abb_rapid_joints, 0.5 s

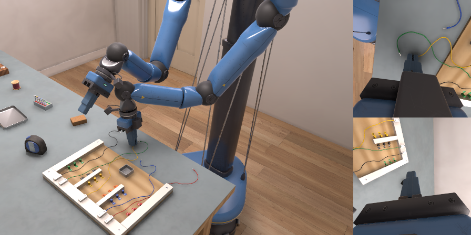R joints -15 26 106 -7 -85 97, 681 -87 220, 73 6 -68, 68 6 73, 0. L joints -33 28 75 -7 -108 134, 515 -36 15, -1 15 -99, 97 22 2, 2. Torso joints 639. Camera 1115 710 821, -61 -54 -58, -69 72 6
T_ROB_R: MoveAbsJ [-14.8,25.5,105.6,-7.3,-84.6,97.3], vmax, fine, tool0;
T_ROB_R: g_MoveTo 0.0;
T_ROB_L: MoveAbsJ [-33.0,28.3,74.7,-7.0,-108.0,134.0], vmax, fine, tool0;
T_ROB_L: g_MoveTo 2.2;
Set_torso [638.7];

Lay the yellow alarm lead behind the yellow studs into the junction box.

T_ROB_R: MoveAbsJ [-14.8,25.6,105.5,-7.3,-84.5,97.3], vmax, fine, tool0;
T_ROB_R: g_MoveTo 0.1;
T_ROB_L: MoveAbsJ [-31.6,23.3,89.4,-2.3,-108.8,109.9], vmax, fine, tool0;
T_ROB_L: g_MoveTo 0.1;
